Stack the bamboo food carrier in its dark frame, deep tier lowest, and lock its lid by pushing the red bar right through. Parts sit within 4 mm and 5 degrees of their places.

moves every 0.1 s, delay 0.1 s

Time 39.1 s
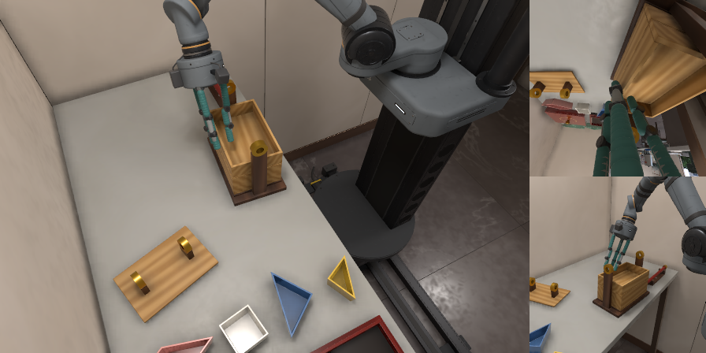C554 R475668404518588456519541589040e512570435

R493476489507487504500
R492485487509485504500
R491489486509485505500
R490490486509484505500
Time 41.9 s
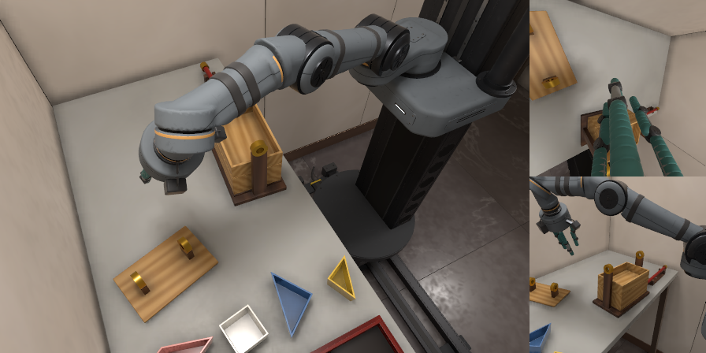C554 R449655367464584539414454520046e517597379

hold
hold
B500502500
B500510500
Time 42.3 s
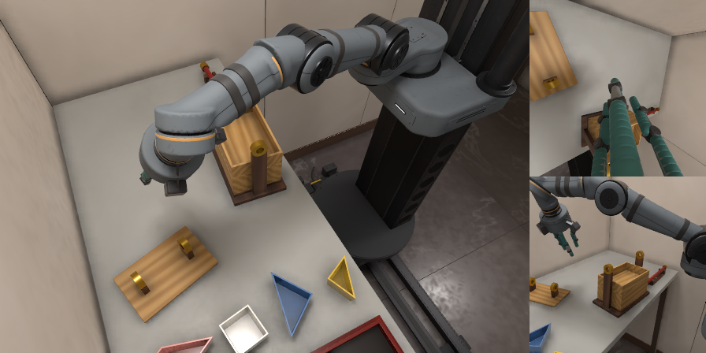C554 R449655367464585539414454520046e517597380

B500525500
B500539500
B500547500
B500546500
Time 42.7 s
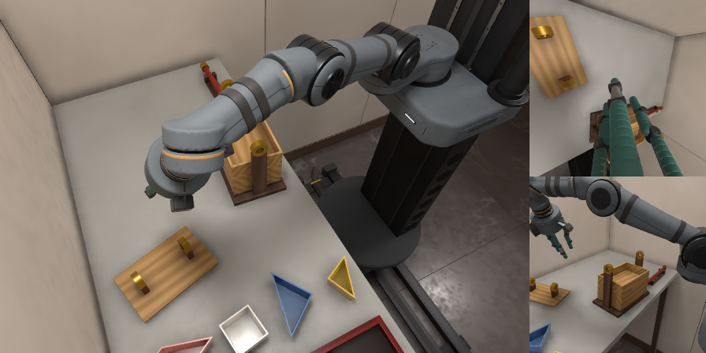C554 R456655353464585539414454520046e524597366

B500537500
B500521500
hold
hold
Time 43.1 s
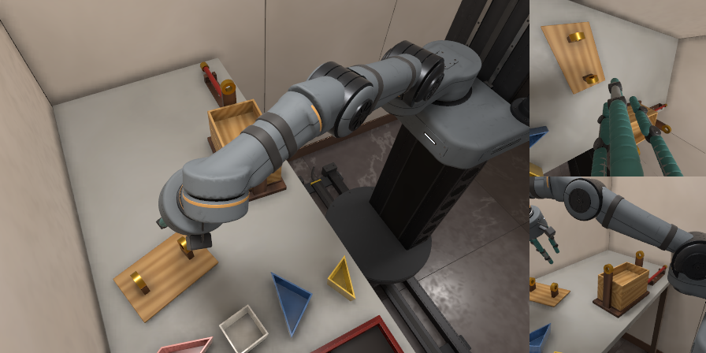C554 R461655343463584539414453520046e529597356

hold
hold
hold
hold
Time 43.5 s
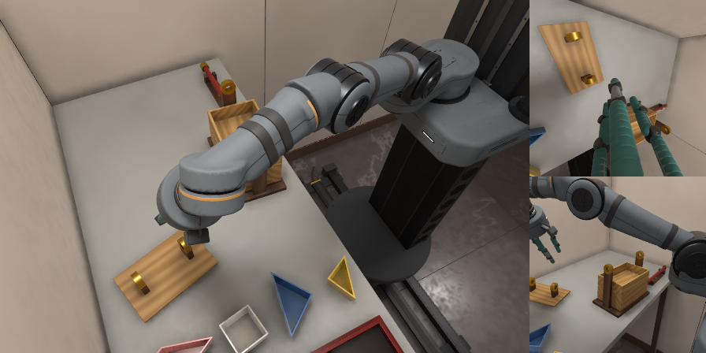C554 R460655344464585539414454520046e528597357

hold
hold
R500504499e500504500
R500512499e500512500
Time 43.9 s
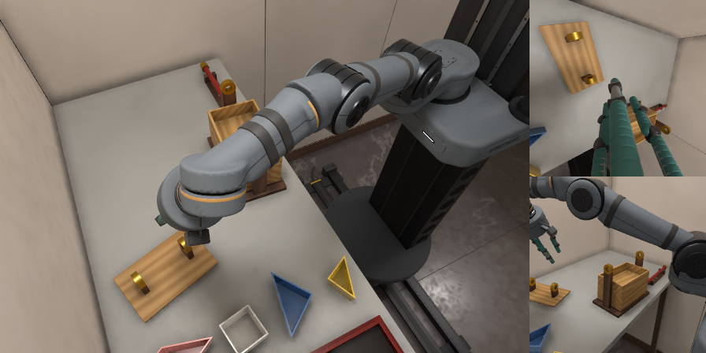C554 R460655344464585539414454520046e528597357

R500520500e500517500
R500525500e500519501
R500522500e500518501
R500519500e500518500
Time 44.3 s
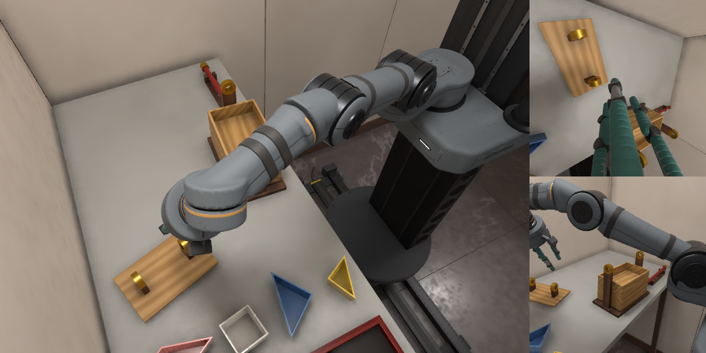C554 R460664344464585539414454520046e528603357

R501518500e500518500
R501519500e501520500
R500521500e500521500
R500520500e500521500
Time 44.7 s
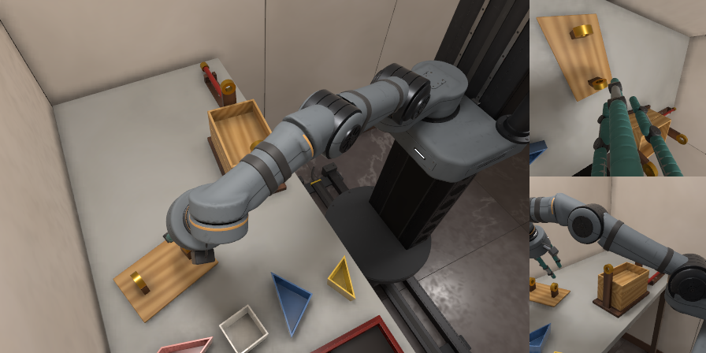C554 R460674344464585539414454520046e528614357

R500518500e500521499
R500512500e501519499
R500505499
R500501500
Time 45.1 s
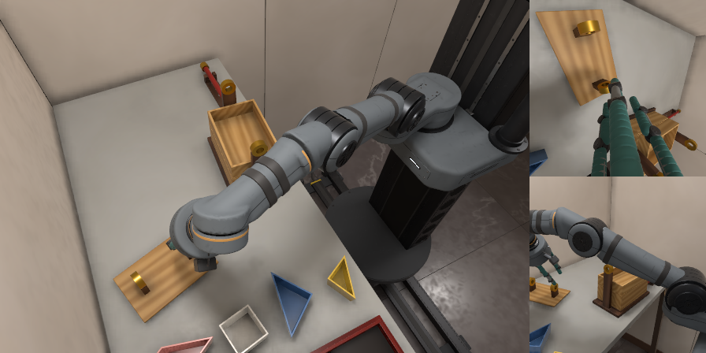C554 R460680344464585539414454520046e529621357

hold
hold
hold
R499505501
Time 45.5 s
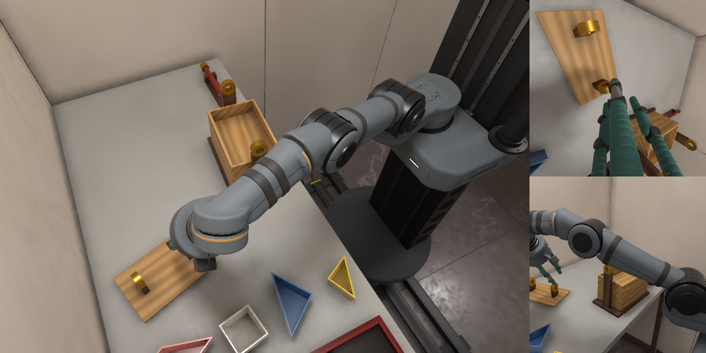C554 R460679344464585539414454520046e529621357

R498511502
R496519503
R496524503499501500500
R497526503
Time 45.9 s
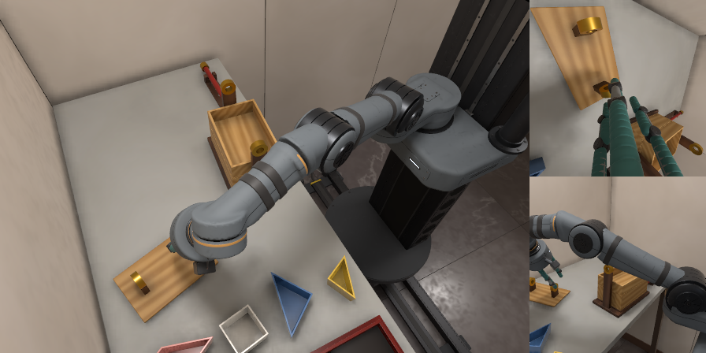C554 R459685345464585539414454520046e528622358

R497524503
R498518502
R498513501
R499507500
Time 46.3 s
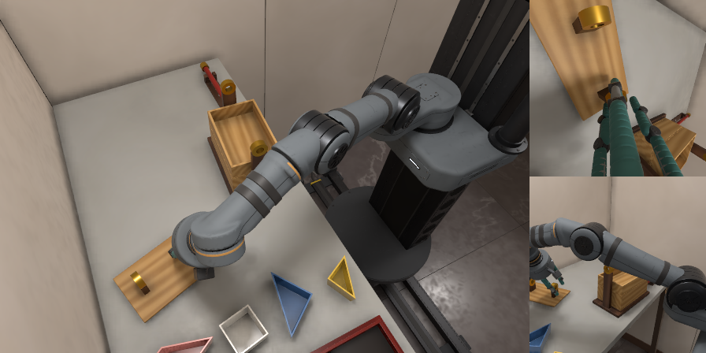C554 R458695346464585539414454521046e526624359

hold
hold
R500499500500500500460
R500500500500500500460
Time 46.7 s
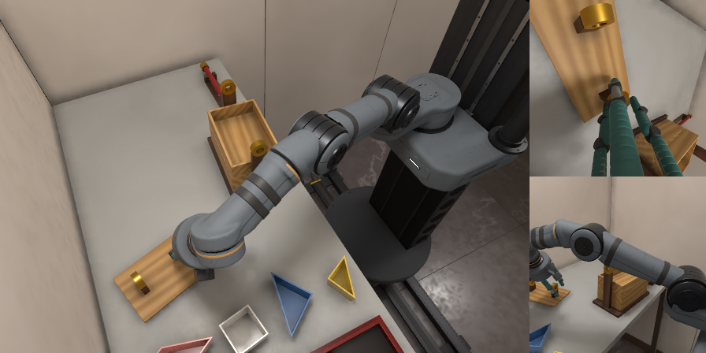C554 R458696346464585539414454521045e526625359

R500500500500500500460
R500500500500500500460
hold
hold
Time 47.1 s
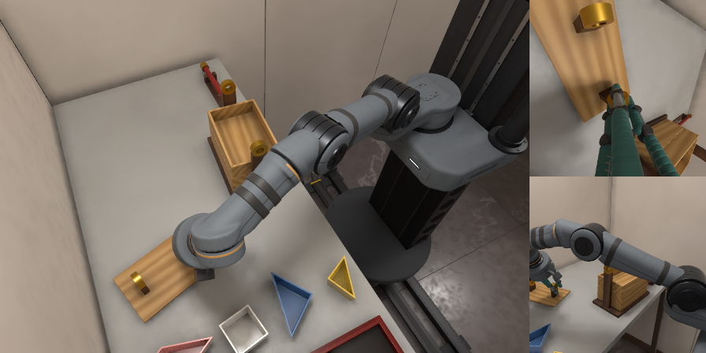C554 R458696346464585539414454521024e526625359

hold
hold
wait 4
R500501502
hold
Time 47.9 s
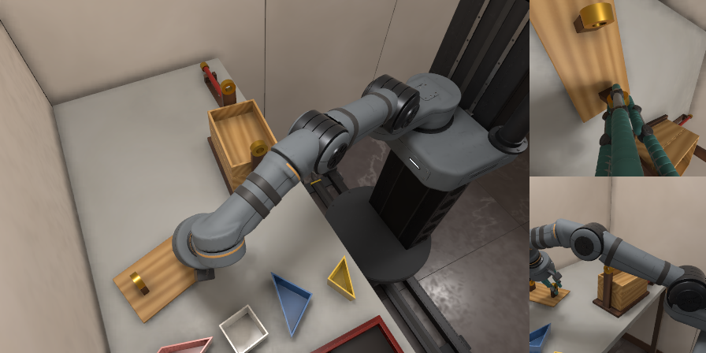C554 R458696346463585539414453521023e526625359

hold
hold
R501496501
R501490501
R500479500
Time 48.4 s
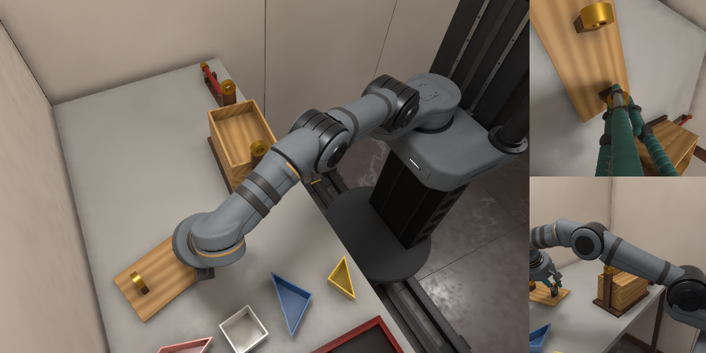C554 R458695347464585539414454521023e526624359

R500469501500499501500
R502459507500496501500
R504454515500493501500
R506452520499492501500
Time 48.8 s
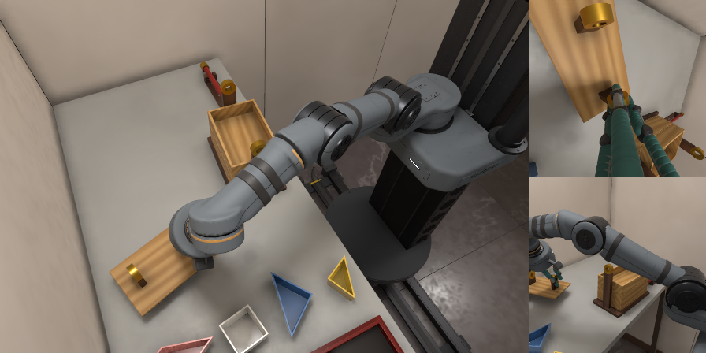C554 R458683348463585539413454518023e527618361

R508453522499491500500
R508453523500491500500e515464535
R507454524500491500500e515469535
R508456527500490500500
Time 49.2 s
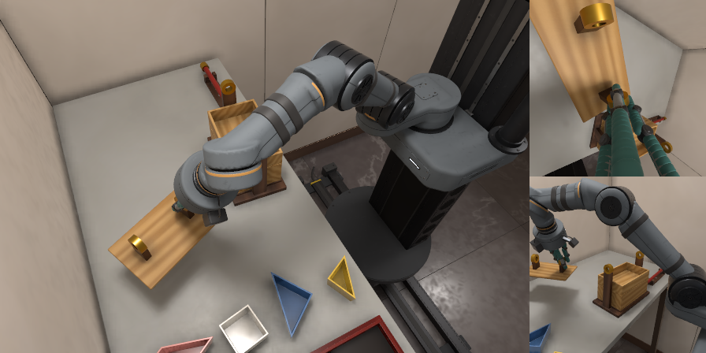C554 R461663357458585532412454506023e534599375

R509459530500488500500
R511463533499486500500
R512468538499485500500
R513475541499484500500
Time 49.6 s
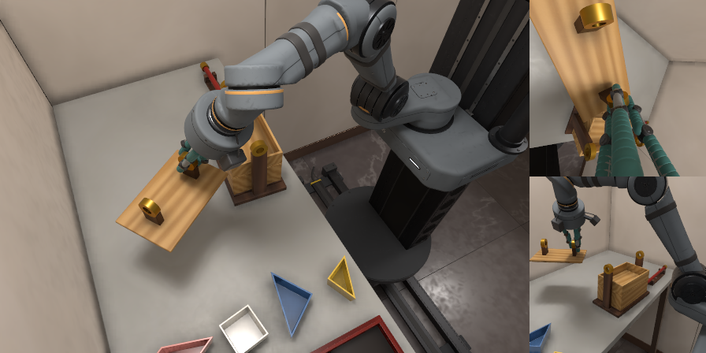C554 R465645370453585524412454489023e543585393

R514481541500483500500
R514488541500483500500
R514494541499483499500
R514497542499483499500
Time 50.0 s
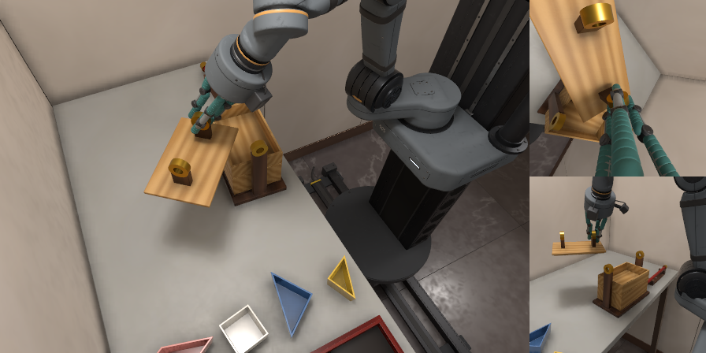C554 R470637388448585510418454466023e556577417

R514498542499484500500
R514498541499484500500
R514498541499483500500
R513499541499483500500
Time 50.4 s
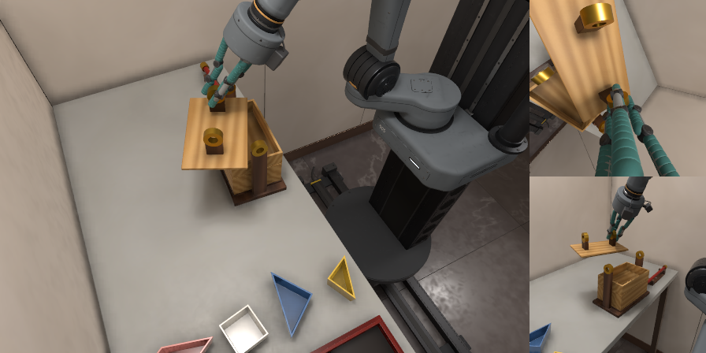C554 R477636409448585494432454443023e570576441

R513499540500484500500
R512501534500487500500
R509504526499490500500
R505507514500494500500e504500514
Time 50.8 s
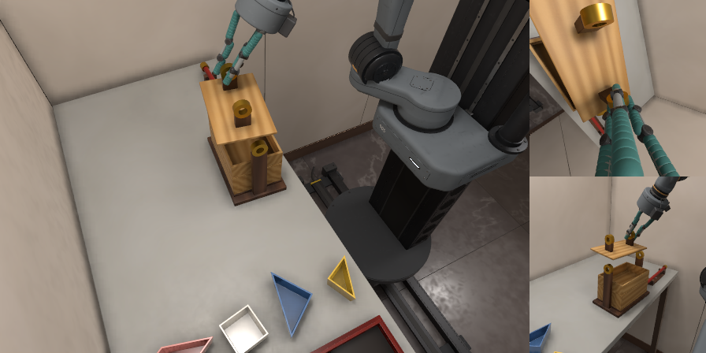C554 R482637423450585483445454430023e576576450

R502508505500498500500e500500509
R501506501
hold
R501499500499500499500
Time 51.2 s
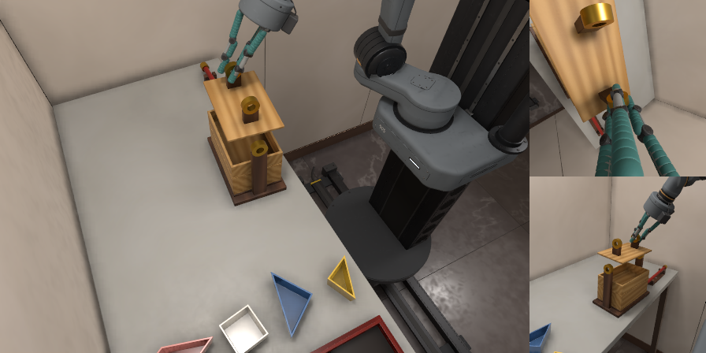C554 R483640427451585481449454427023e577576454

hold
hold
R499503501499499500500
R499507503
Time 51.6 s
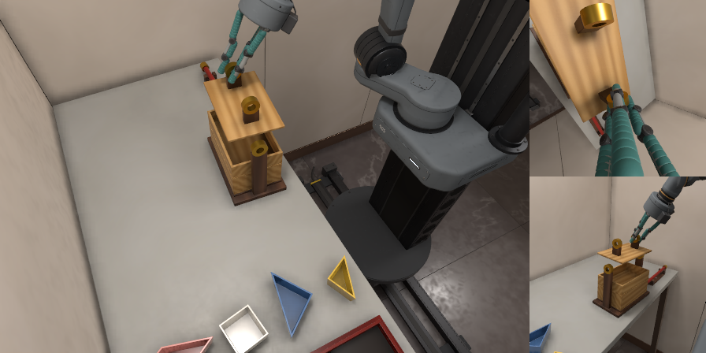C554 R483640427451585480449454427023e577576454

R499512503499499499500
R500515502
R500519500
R500522500
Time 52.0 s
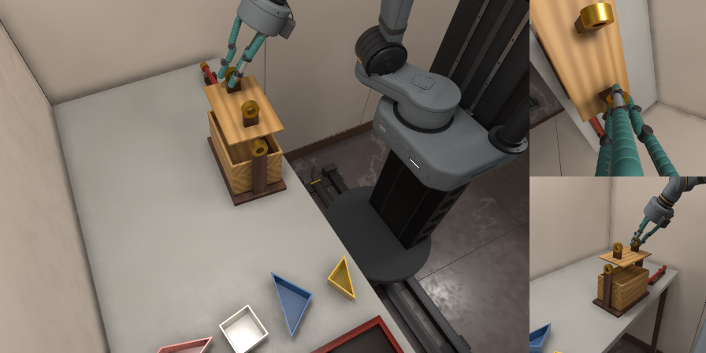C554 R482646428452585479450454427023e575576454

R501525500
R501526501
R501521501
R501513500
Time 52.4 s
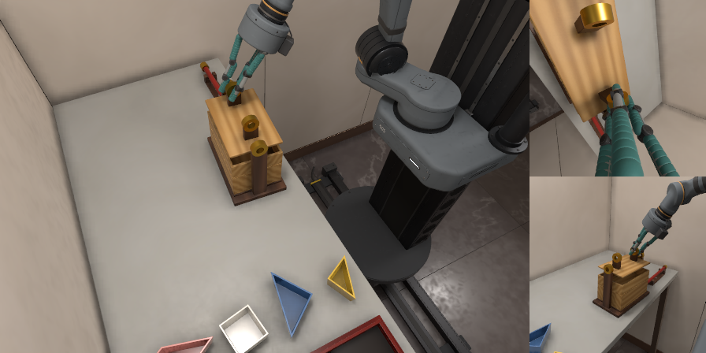C554 R482656428452585479450454427023e573576454

R502505500
R501500500
hold
hold
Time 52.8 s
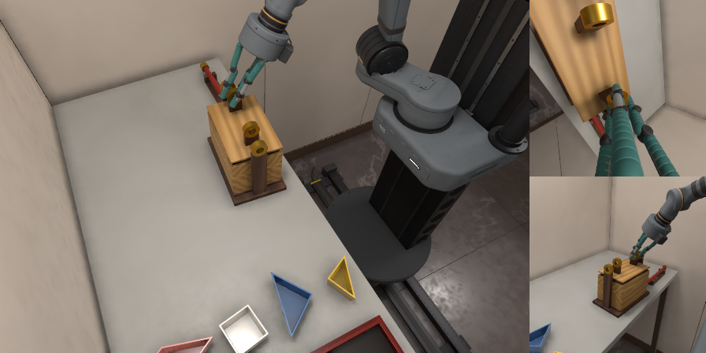C554 R482660428452585479450454427023e572576454

hold
hold
R501499499
R500498498
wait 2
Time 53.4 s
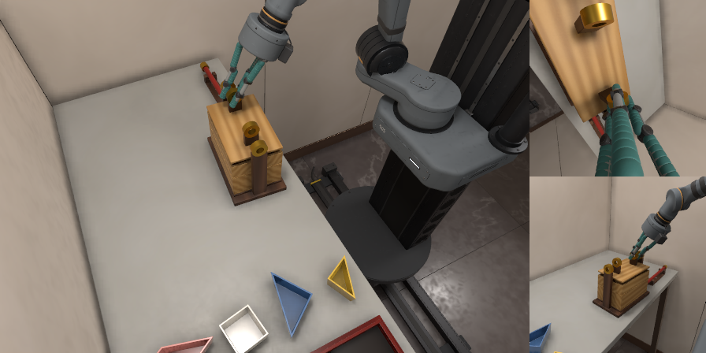C554 R482660428452585479450454426023e572576454

hold
R501501500
R502503500
R501504500
R501505501
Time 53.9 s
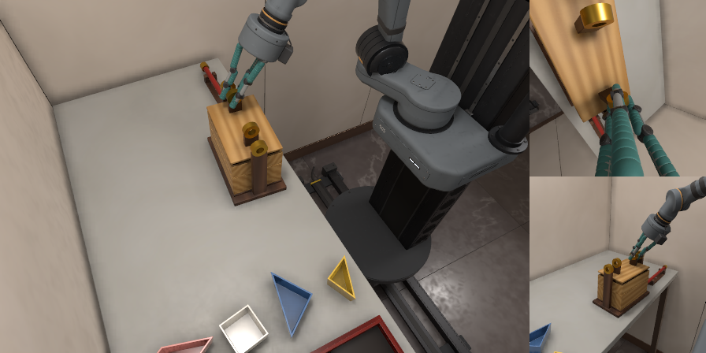C554 R482661428452585479450454427023e572576454

R501505501
R501504500500500500518
hold
hold
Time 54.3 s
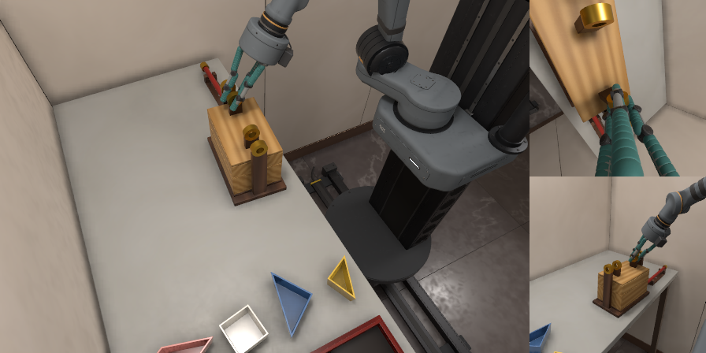C554 R482663428452585480450454426025e571576454

R500501500
hold
hold
hold
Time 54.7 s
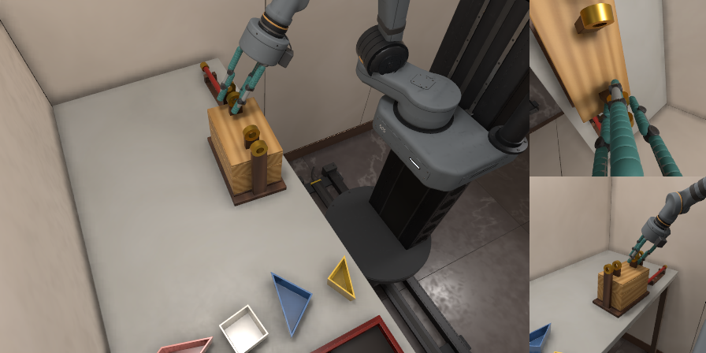C554 R482663428452585479450454427041e571576454

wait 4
R500500501
hold
hold
hold
R500495500
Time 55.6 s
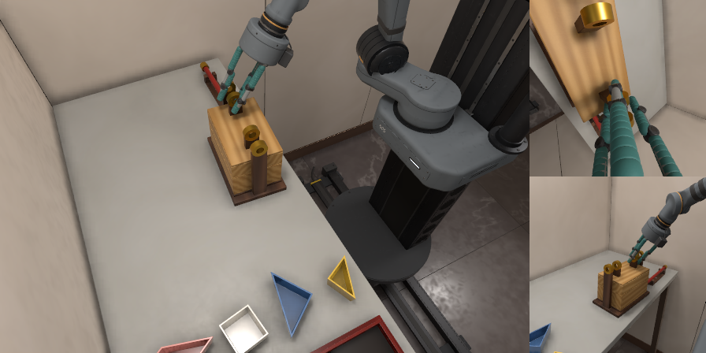C554 R482663428452585479450454427041e571576454

R500489500
R500478499
R499469501500500500503
R496464510498504499500
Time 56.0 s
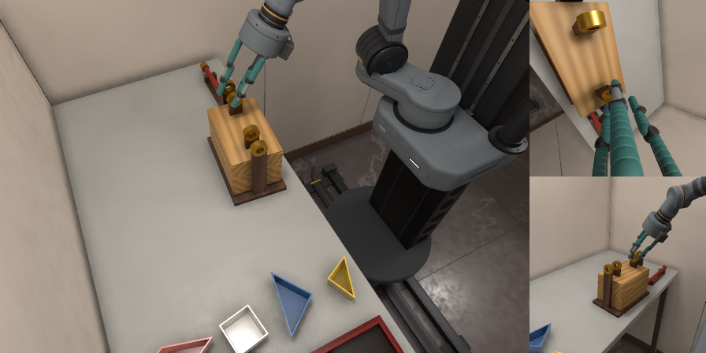C554 R482656428452585479450454427041e573576454

R493465521496508497500
R490472532494512496500
R488480539493515496500
R487488543492516496500
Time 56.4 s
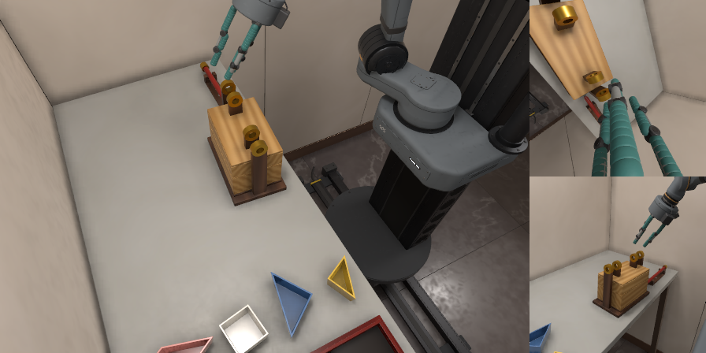C554 R479642441453586480436452440044e572576457

R488495543492517496500
R488504543492517496500
R487512543492516496500
R487520543492516496500
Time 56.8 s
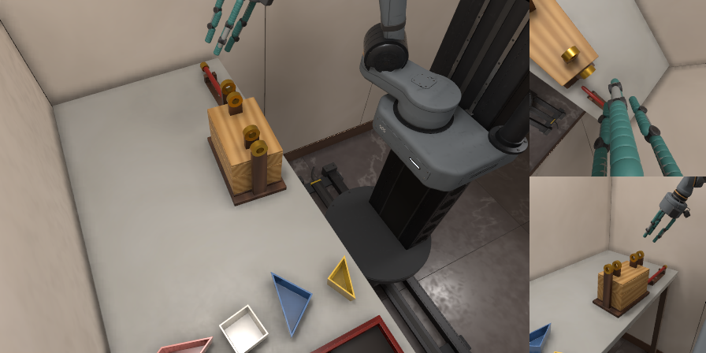C554 R474642458454587481422451461044e567577460

R488525543493517496500
R488528543493517496500
R488529542492516496500
R488530543492516496500
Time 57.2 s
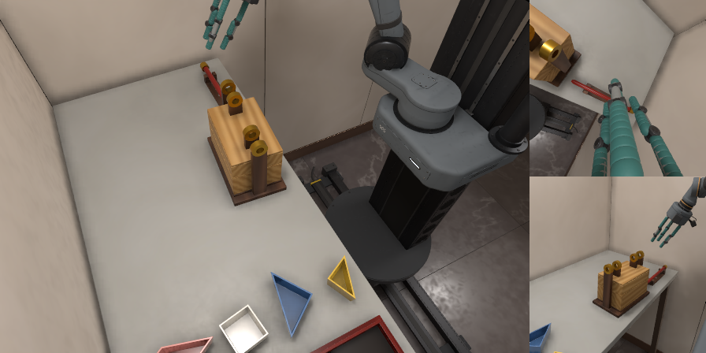C554 R469653476456588481412454487044e557581468

R488530544493517496500
R488529543493517496500
R488529542493516496500
R487529542493516496500
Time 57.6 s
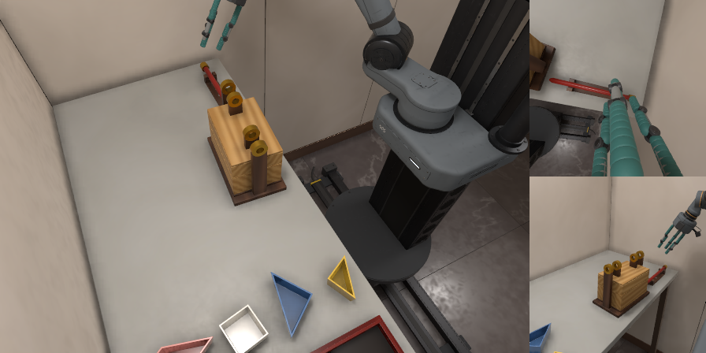C554 R463668497458589480409461518044e544592483

R488530540494516497500
R491529531495512498500
R493527521497508499500
R496521510499505499500
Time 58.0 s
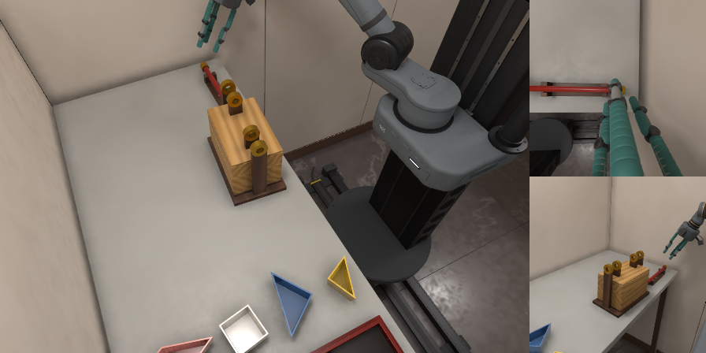C554 R459679511459589480412468536044e537601491

R498514502
R499506500
hold
hold
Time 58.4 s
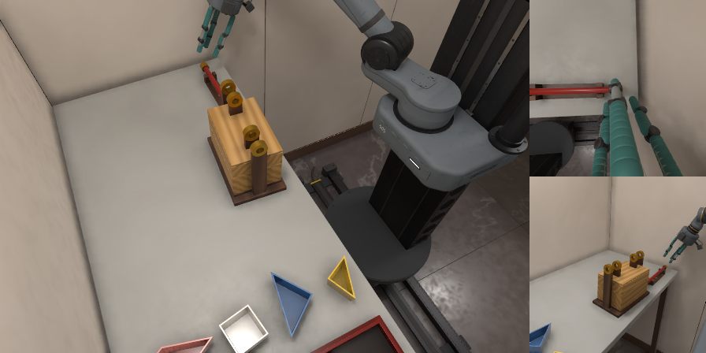C554 R458684512459589481413468539044e535604493

hold
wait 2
R500505500
R499512499
R498521499
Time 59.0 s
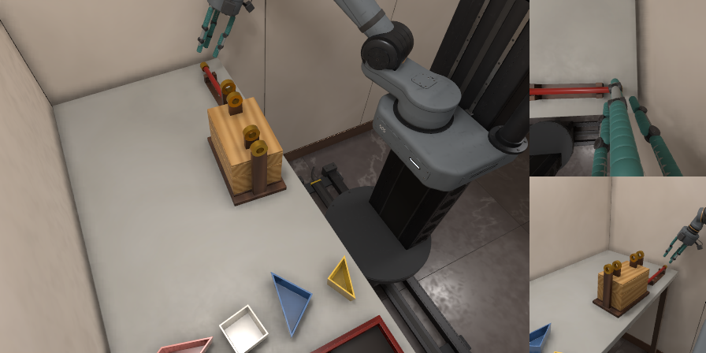C554 R458686512459589481413468539044e535605493

R496526498
R494527498
R492523497500499501500
R493517496
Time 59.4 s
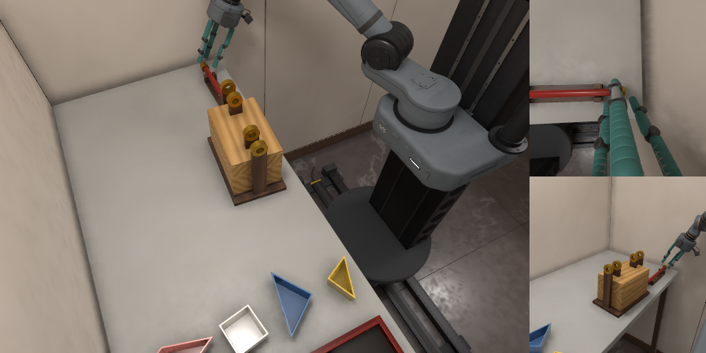C554 R456697511459589480413469538044e531610494

R495512498
R497506499
hold
hold
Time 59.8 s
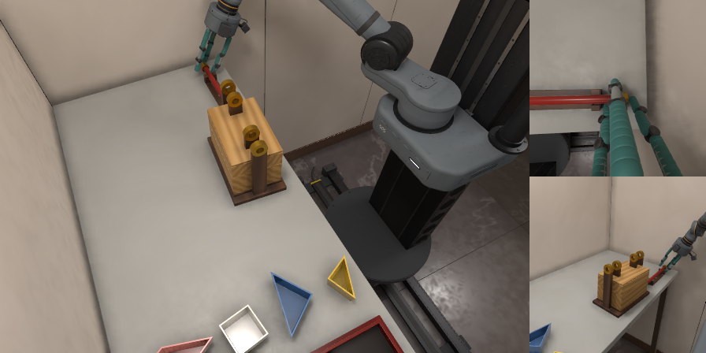C554 R454701510459589480413468538044e530612494

R501499500500501500460
R500500500500501500460
R500500500500500500460
R500500500500500500463
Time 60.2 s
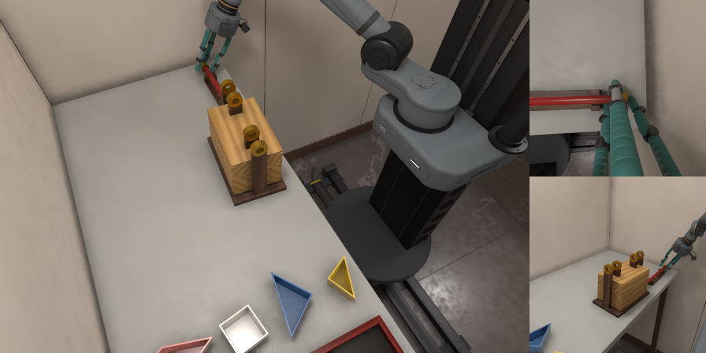C554 R454701510458589481414468539033e530612494

hold
hold
hold
hold
